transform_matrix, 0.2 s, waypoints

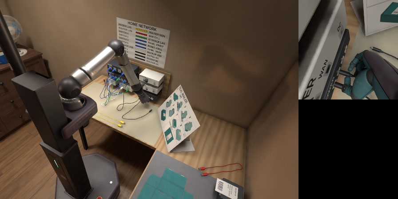R 623 -170 47, 53 43 -74, 0 -87 -50, 5, tips 17 33 106, 18 62 107, 7 44 67, -10 41 59, -21 40 54. Base. Camera -411 -650 997, 71 29 -64, 45 -89 9
matrix: 0.850 0.004 0.527 0.623 -0.260 -0.866 0.426 -0.170 0.458 -0.500 -0.735 0.047; gripper: 0.005; thumb: 0.017 0.033 0.106; index: 0.018 0.062 0.107; middle: 0.007 0.044 0.067; ring: -0.010 0.041 0.059; little: -0.021 0.040 0.054
base: 0.000 0.000 0.000

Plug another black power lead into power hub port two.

matrix: 0.862 -0.008 0.507 0.609 -0.260 -0.865 0.428 -0.169 0.436 -0.501 -0.748 0.046; gripper: 0.009; thumb: 0.018 0.030 0.106; index: 0.018 0.063 0.108; middle: 0.007 0.043 0.074; ring: -0.010 0.041 0.066; little: -0.021 0.039 0.060
